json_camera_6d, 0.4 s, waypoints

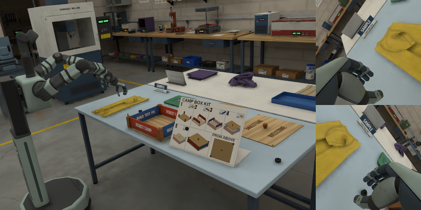R -283 -84 2223, 10 93 35, 77 -29 57, 32, tips 13 17 105, 17 61 106, 4 62 105, -10 62 103. L -452 -159 2484, 10 94 34, -77 29 -57, 32, tips 13 -17 104, 18 -62 105, 3 -62 105, -11 -62 102. Base. Camera 1613, -10 -93 -34
{"right": {"position": [-0.283, -0.084, 2.223], "rotation": [-0.628, -0.210, 0.749, 0.772, -0.292, 0.565], "gripper": 0.032, "thumb": [0.013, 0.017, 0.105], "index": [0.017, 0.061, 0.106], "middle": [0.004, 0.062, 0.105], "ring": [-0.010, 0.062, 0.103]}, "left": {"position": [-0.452, -0.159, 2.484], "rotation": [0.627, 0.205, -0.752, -0.773, 0.288, -0.565], "gripper": 0.032, "thumb": [0.013, -0.017, 0.104], "index": [0.018, -0.062, 0.105], "middle": [0.003, -0.062, 0.105], "ring": [-0.011, -0.062, 0.102]}, "base": [0.000, 0.000, 0.000]}

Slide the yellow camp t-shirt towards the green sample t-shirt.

{"right": {"position": [-0.284, -0.085, 2.223], "rotation": [-0.628, -0.209, 0.750, 0.772, -0.293, 0.565], "gripper": 0.032, "thumb": [0.012, 0.017, 0.105], "index": [0.017, 0.061, 0.106], "middle": [0.003, 0.062, 0.106], "ring": [-0.010, 0.062, 0.103]}, "left": {"position": [-0.453, -0.159, 2.484], "rotation": [0.627, 0.204, -0.752, -0.773, 0.289, -0.565], "gripper": 0.033, "thumb": [0.013, -0.017, 0.104], "index": [0.018, -0.062, 0.105], "middle": [0.004, -0.062, 0.105], "ring": [-0.011, -0.062, 0.102]}, "base": [0.007, -0.078, 0.082]}
